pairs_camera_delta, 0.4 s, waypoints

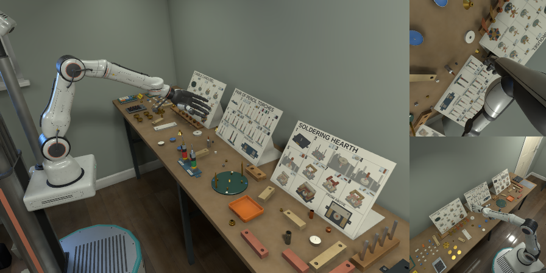R -16 -115 1551, 82 51 -25, 30 -2 95, 136, tips 21 -53 149, 36 188 149, 6 180 157, -23 179 153, -54 175 121. Base. Camera 827, -7 -88 -48

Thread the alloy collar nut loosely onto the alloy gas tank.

position x=+15 y=+19 z=+14 rotation rx=-0.9 ry=+1.1 rz=+0.2 thumb thumb_x=-1 thumb_y=+0 thumb_z=+0 index index_x=+1 index_y=+3 index_z=-1 middle middle_x=+0 middle_y=-2 middle_z=+3 ring ring_x=+0 ring_y=+1 ring_z=+0 little little_x=+0 little_y=+0 little_z=+0 | base forward=+0 left=+0 turn_left=+0.0
